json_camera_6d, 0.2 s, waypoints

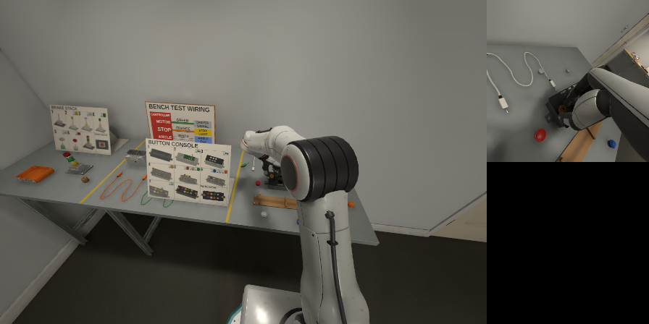R 156 69 907, 0 75 66, 93 -25 27, 9, tips 22 44 177, 22 85 178, 10 63 98, -14 59 88, -31 58 79. Base. Head 8 41. Camera 1578, 0 -75 -66
{"arm": {"position": [0.156, 0.069, 0.907], "rotation": [-0.368, -0.614, 0.698, 0.930, -0.247, 0.273], "gripper": 0.009, "thumb": [0.022, 0.044, 0.177], "index": [0.022, 0.085, 0.178], "middle": [0.010, 0.063, 0.098], "ring": [-0.014, 0.059, 0.088], "little": [-0.031, 0.058, 0.079]}, "base": [0.000, 0.000, 0.000], "head": [0.141, 0.715]}

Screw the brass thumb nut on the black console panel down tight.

{"arm": {"position": [0.156, 0.069, 0.907], "rotation": [-0.367, -0.615, 0.698, 0.930, -0.247, 0.272], "gripper": 0.013, "thumb": [0.018, 0.041, 0.177], "index": [0.027, 0.088, 0.178], "middle": [0.010, 0.063, 0.097], "ring": [-0.014, 0.059, 0.088], "little": [-0.031, 0.058, 0.079]}, "base": [0.000, 0.000, 0.000], "head": [0.139, 0.715]}
